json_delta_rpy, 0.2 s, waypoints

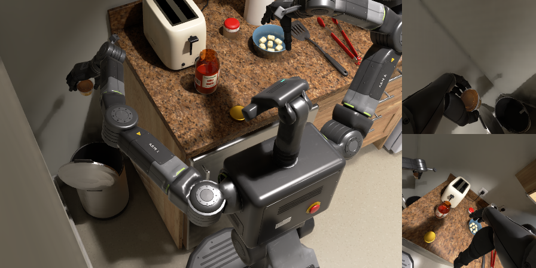R 334 -160 1299, 0 0 -100, 100 0 0, 96, tips 15 -12 123, 21 106 124, 4 106 125, -13 107 122, -28 104 102. L 721 318 923, 4 5 -100, -61 -79 -7, 54, tips 15 -14 124, 21 -83 125, 4 -84 125, -12 -79 121, -28 -89 109. Camera -423 543 2217, 49 -31 -82, -48 -88 5

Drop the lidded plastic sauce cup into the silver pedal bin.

{"right": {"position": {"x": 0.1, "y": -0.5, "z": -0.1}}, "left": {"position": {"x": 0.0, "y": -0.2, "z": -100.0}, "rotation": {"roll": 0.2, "pitch": 0.0, "yaw": -1.6}, "grip": 0.42, "thumb": {"thumb_x": -0.1, "thumb_y": -3.7, "thumb_z": -0.7}, "index": {"index_x": -0.2, "index_y": 2.3, "index_z": 0.0}, "middle": {"middle_x": 0.0, "middle_y": 2.0, "middle_z": -0.2}, "ring": {"ring_x": -0.5, "ring_y": -0.2, "ring_z": -0.1}}}
